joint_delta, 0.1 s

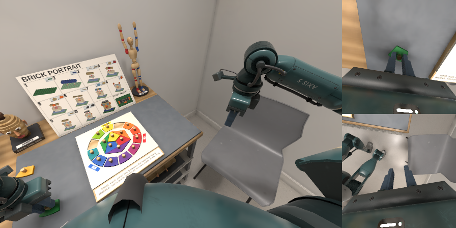R joints 62 69 -51 126 -90 106 9, 352 -291 205, 0 0 -100, 71 -70 0, 28. L joints 90 87 -119 131 -110 68 68, 282 345 40, -1 0 -100, 35 -94 0, 17. Torso joints 402. Base. Camera 108 -20 533, 69 -17 -71, -24 -97 0

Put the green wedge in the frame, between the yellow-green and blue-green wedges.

L498498499498498497501500
